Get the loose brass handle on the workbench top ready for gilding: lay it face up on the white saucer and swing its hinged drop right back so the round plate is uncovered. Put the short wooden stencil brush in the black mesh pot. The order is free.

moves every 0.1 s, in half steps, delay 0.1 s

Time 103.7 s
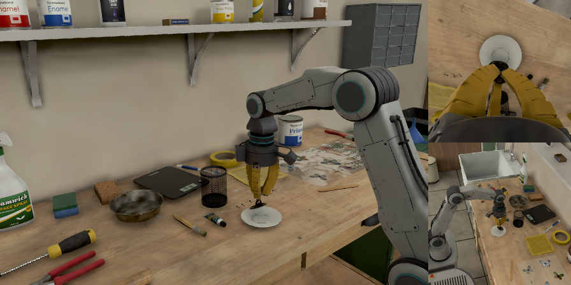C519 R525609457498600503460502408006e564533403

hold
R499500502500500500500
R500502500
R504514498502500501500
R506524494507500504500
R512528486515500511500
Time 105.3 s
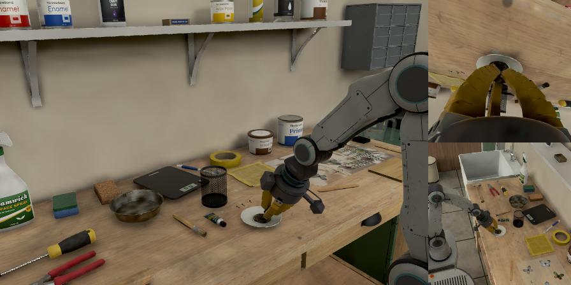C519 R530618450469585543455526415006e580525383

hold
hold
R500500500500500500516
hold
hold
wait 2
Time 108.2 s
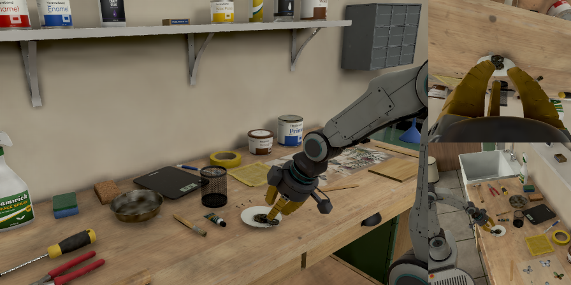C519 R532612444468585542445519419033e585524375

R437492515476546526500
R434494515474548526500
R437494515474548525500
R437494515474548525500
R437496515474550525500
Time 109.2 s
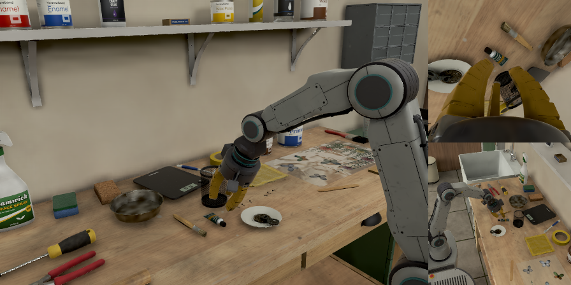C519 R499609453467589531406466498036e566528392

R441508526471552507500
R442510529471552502500
R444514530471552498500
R445514531472552496500
R448510530477548496500
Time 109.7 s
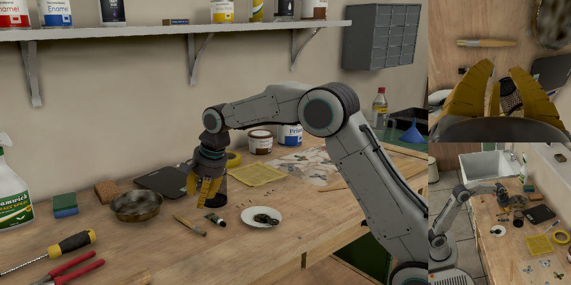C519 R484612460478596519419471550036e549540405

R455508527481542496500
R466506520488532498500
R480504511492522498500
R492500507
R498498503498504499500
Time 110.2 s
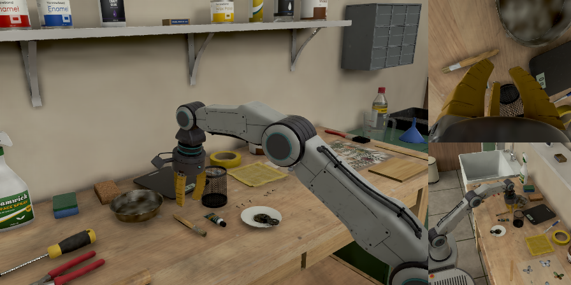C519 R474614465487598511437483576036e534558416

R501496503500502500500
hold
hold
R502500501
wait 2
R496506495
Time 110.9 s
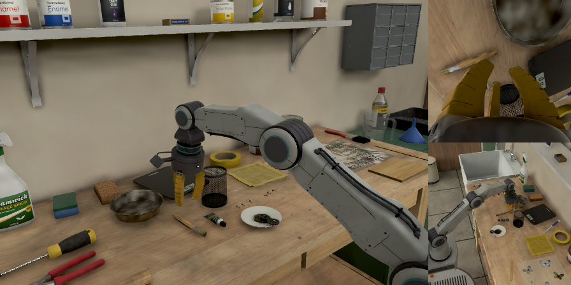C519 R474614465487598511438483577036e533560417

R488516489498500499500
R476528482497502498500
R471536479
R478538483497502498500
R492536491498502496500
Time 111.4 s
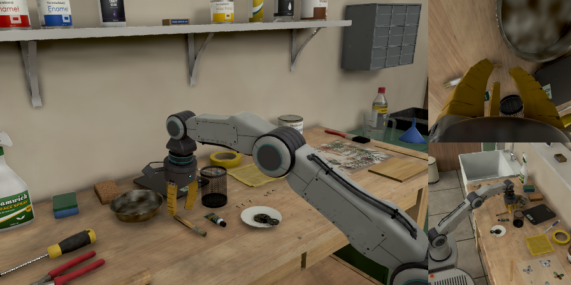C519 R468621461488599509439485578036e530564416

R498530496498500496500
R501520498
R502510501498500499500
hold
hold
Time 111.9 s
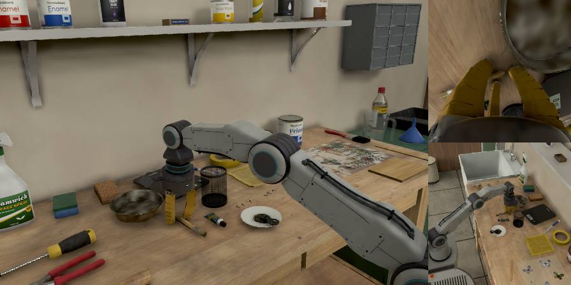C519 R468626461490599507439488578035e527568417

R500504500500500500474
hold
hold
hold
hold
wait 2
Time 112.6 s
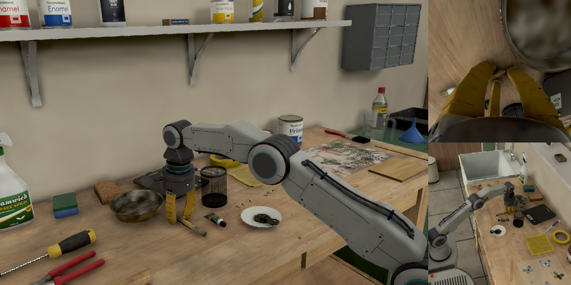C519 R468626461491599507439489578024e527568417

hold
hold
R500500500500496500500
R499500502502494501500
R498500503502492501500
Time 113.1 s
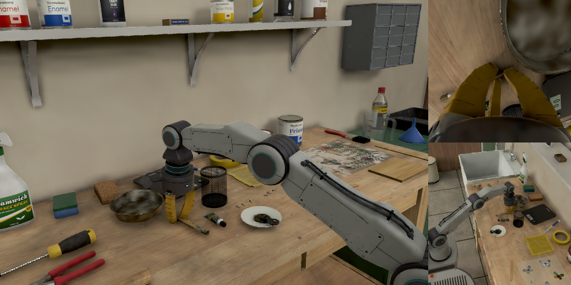C519 R468627460491599507438489578015e527568417

R498500503500490500500
R498500503
hold
hold
hold
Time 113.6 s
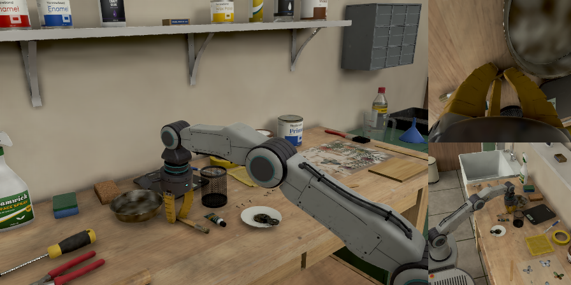C519 R467627461490599507434488574015e526570417

R502484501502500504500
R502466501504500505500
R502456501503500506500
R502460501504500505500
R502474501
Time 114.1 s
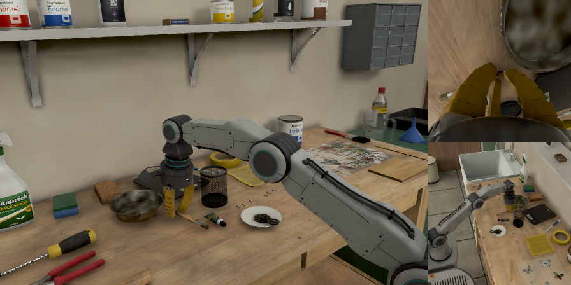C519 R467621461488599509434485574015e528566416

hold
R502500501500500500500
hold
hold
R503482502502498504500
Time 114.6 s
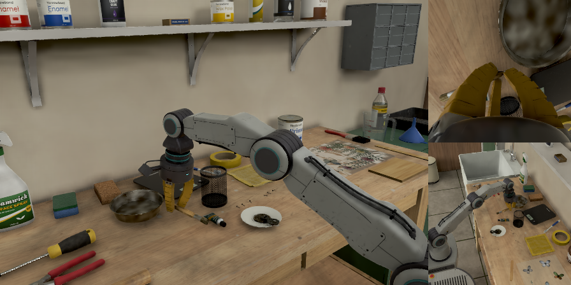C519 R467618461486599510434483573015e529565416

R503462506507498508500
R506434510511498513500
R507414516513496517500
R510398527519496520500
R514396540522498522500
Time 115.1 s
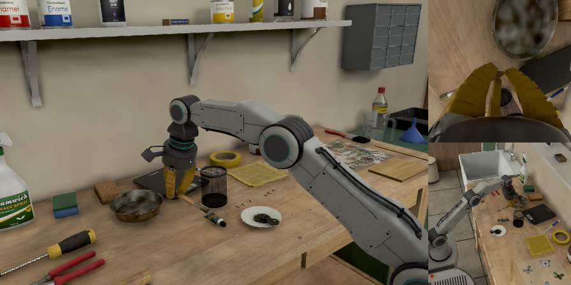C519 R467605463477596517434472570015e534557413

R521406560525502526500
R527420578527504525500
R534434593528508523500
R538444600529508521500
R537454597529508521500
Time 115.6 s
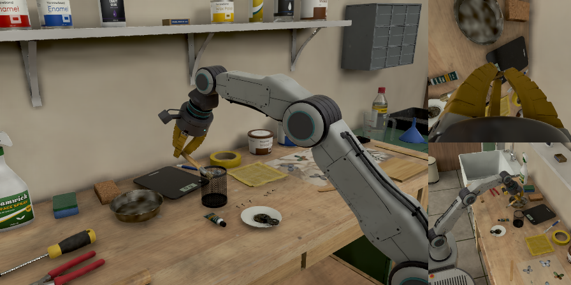C519 R473582480459583538445444562015e545546412

R533460588527508518500
R528470569521506512500
R519480548514504508500
R511490525
R506496510503502502500
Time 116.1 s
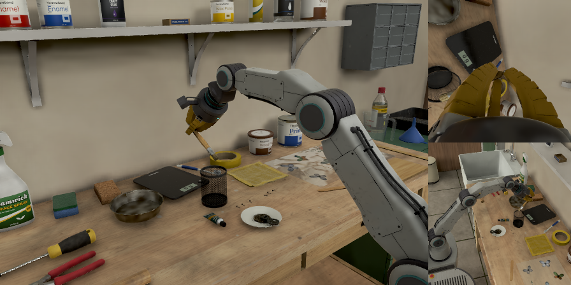C519 R479573499452567557457426551015e551544415

hold
hold
R506514494503502506500
R512530486505506515500
R518540480510506519500
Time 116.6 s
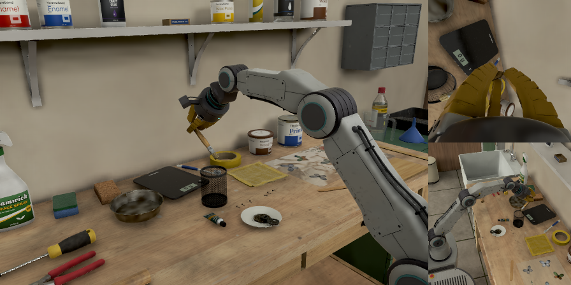C519 R480574500451564559459423550015e553543414

R520548477510506522500
R521556475513506521500
R521560475516502521500
R522558478518502517500
R518554480515500513500
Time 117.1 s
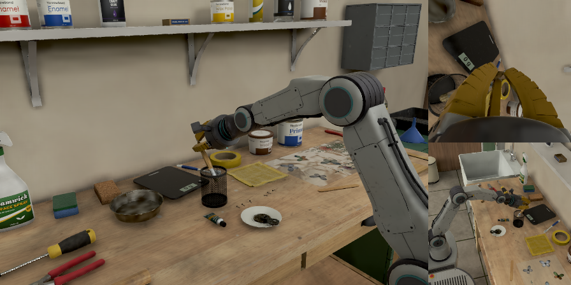C519 R485587494443547568477412542015e560535405

R515542486512500511500
R510528490508500507500
R507514495505500503500
R503504499502500501500
hold
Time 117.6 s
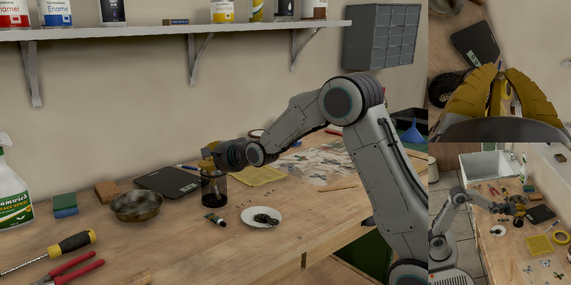C519 R488597490440534572485407532015e559536406

hold
R502500501500500500510
R502500501500500500509
hold
hold
hold
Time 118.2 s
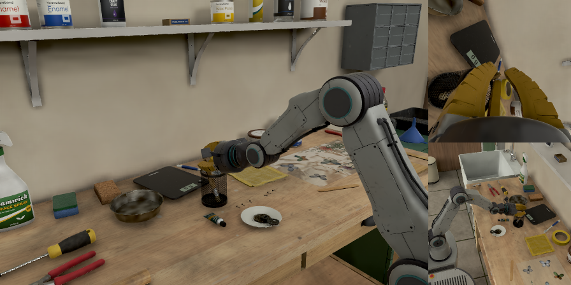C519 R488596490440534572486406532022e559536406

hold
R507490495495500497536
R510476490492500493500
R516458484487500490500
R519444479481500485500
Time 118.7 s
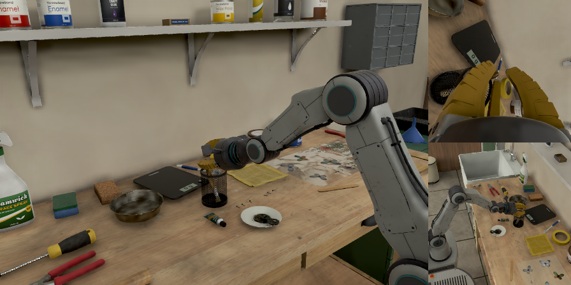C519 R489594489441537571483408535025e561534404

R523436476479500484500
R523440476481500485500
R518454480485500487500
R512466486487500490500
R506484494
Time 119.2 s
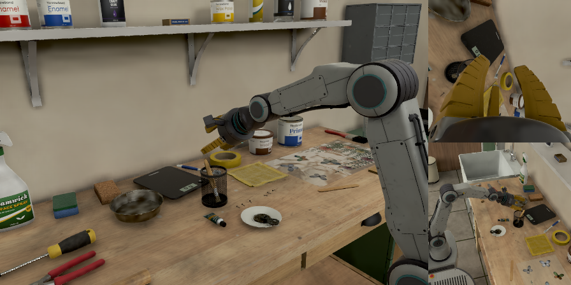C519 R494579483447556564472417549059e568529395

R503494499
hold
hold
hold
hold
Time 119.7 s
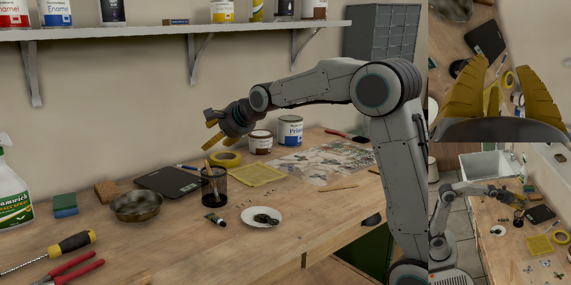C519 R495577482448559562470419551061e569529395

hold
hold
hold
hold
hold
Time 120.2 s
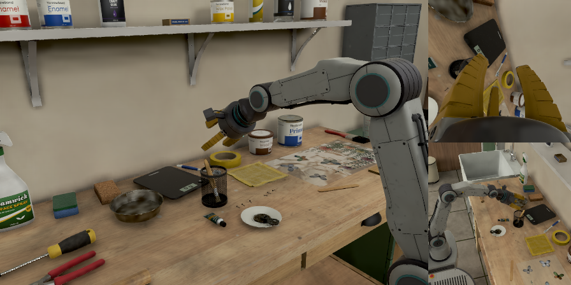C519 R495577482448559562470419551061e569529395

done
